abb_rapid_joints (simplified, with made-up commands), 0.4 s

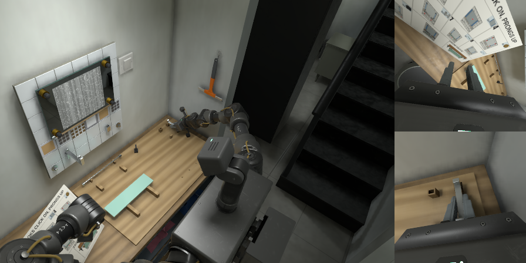R joints 75 60 -119 63 -2 -1 -75, 664 -611 40, 74 -3 -67, -4 -100 0, 14. L joints 129 39 -125 139 -58 -12 -132, 467 238 267, 41 -11 -91, 61 -70 36, 30. Torso joints 763. Base. Camera -57 506 1315, 31 -64 -70, -84 -54 12
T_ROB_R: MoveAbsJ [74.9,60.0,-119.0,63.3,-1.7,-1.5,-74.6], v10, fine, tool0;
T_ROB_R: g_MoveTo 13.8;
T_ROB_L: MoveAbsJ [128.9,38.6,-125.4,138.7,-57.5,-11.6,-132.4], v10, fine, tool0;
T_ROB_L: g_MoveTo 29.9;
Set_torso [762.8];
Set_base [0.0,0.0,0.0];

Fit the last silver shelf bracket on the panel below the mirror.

T_ROB_R: MoveAbsJ [79.8,62.9,-118.7,68.3,-6.1,-3.0,-75.8], v80, fine, tool0;
T_ROB_R: g_MoveTo 0.0;
T_ROB_L: MoveAbsJ [128.9,38.7,-125.4,138.7,-57.5,-11.6,-132.4], v10, fine, tool0;
